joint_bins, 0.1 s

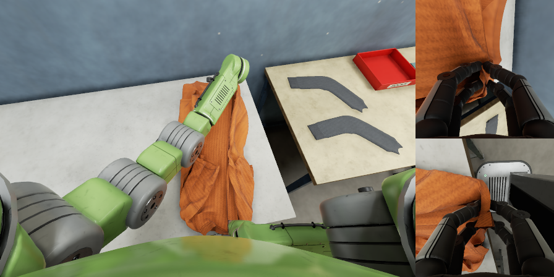R joints -91 -51 13 136 133 123 48, 101 -97 31, 8 0 -100, -100 0 -8, 0, tips 19 -6 148, 18 9 148, -18 9 149, -18 -8 148. L joints -30 38 15 43 141 83 8, 697 -88 106, 50 0 -86, 86 -1 50, 0, tips 19 4 147, 18 -11 147, -18 -9 148, -18 9 149. Torso joints 747. Base. Head 0 63. Camera 96 -2 773, 45 0 -89, 0 -100 0

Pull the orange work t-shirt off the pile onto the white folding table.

128 128 128 128 129 127 129 1 128 128 128 128 128 128 128 128 128 128 128 128 128 130 125 125 129 125 130 0 128 128 128 128 128 128 128 128 128 128 128 128 128 128 128 128 128 128
